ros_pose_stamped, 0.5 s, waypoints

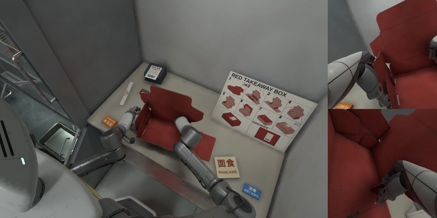R 638 -73 833, 30 1 -95, 54 82 17, 0, tips 17 33 121, 21 47 120, 7 50 66, -11 47 60. L 532 133 886, 51 -12 -85, -82 -37 -44, 104, tips 8 13 132, 24 -112 135, 7 -113 135, -11 -113 131. Base. Camera 119 -300 1827, 48 32 -82, 53 -85 -2
right_pose: {position: {x: 0.6380, y: -0.0727, z: 0.8325}, orientation: {x: 0.292, y: 0.944, z: 0.047, w: 0.143}}
right_gripper: {position: 0.0000}
right_thumb: {thumb_x: 0.0169, thumb_y: 0.0331, thumb_z: 0.1206}
right_index: {index_x: 0.0214, index_y: 0.0470, index_z: 0.1197}
right_middle: {middle_x: 0.0071, middle_y: 0.0495, middle_z: 0.0665}
right_ring: {ring_x: -0.0108, ring_y: 0.0470, ring_z: 0.0603}
left_pose: {position: {x: 0.5317, y: 0.1329, z: 0.8865}, orientation: {x: -0.789, y: 0.550, z: -0.253, w: 0.102}}
left_gripper: {position: 0.1037}
left_thumb: {thumb_x: 0.0084, thumb_y: 0.0131, thumb_z: 0.1317}
left_index: {index_x: 0.0242, index_y: -0.1124, index_z: 0.1348}
left_middle: {middle_x: 0.0069, middle_y: -0.1127, middle_z: 0.1349}
left_ring: {ring_x: -0.0115, ring_y: -0.1133, ring_z: 0.1313}
base: {forward: 0.0000, left: 0.0000, turn_left: 0.000}

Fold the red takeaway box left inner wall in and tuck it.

right_pose: {position: {x: 0.6355, y: -0.0728, z: 0.8182}, orientation: {x: 0.295, y: 0.944, z: 0.049, w: 0.140}}
right_thumb: {thumb_x: 0.0189, thumb_y: 0.0566, thumb_z: 0.1121}
right_index: {index_x: 0.0253, index_y: 0.0290, index_z: 0.1056}
right_middle: {middle_x: 0.0071, middle_y: 0.0485, middle_z: 0.0678}
right_ring: {ring_x: -0.0108, ring_y: 0.0463, ring_z: 0.0604}
left_pose: {position: {x: 0.5663, y: 0.1285, z: 0.8903}, orientation: {x: -0.793, y: 0.564, z: -0.219, w: 0.068}}
left_thumb: {thumb_x: 0.0093, thumb_y: 0.0093, thumb_z: 0.1327}
left_index: {index_x: 0.0261, index_y: -0.1156, index_z: 0.1334}
left_middle: {middle_x: 0.0069, middle_y: -0.1128, middle_z: 0.1348}
left_ring: {ring_x: -0.0110, ring_y: -0.1135, ring_z: 0.1309}
base: {forward: -0.0001, left: 0.0001, turn_left: 0.000}
